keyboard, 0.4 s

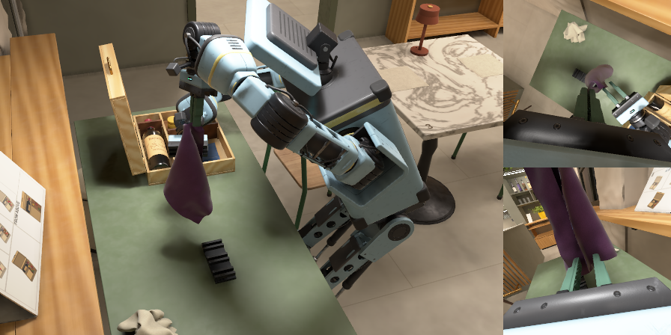R -144 963 1190, 6 14 -99, -100 1 -6, 23. L -114 775 1155, -7 93 -36, -56 26 78, 2. Base. Camera 1192, 2 62 78, 100 -3 0

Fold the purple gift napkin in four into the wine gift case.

R> a1 f1 s1 x12 L> z3
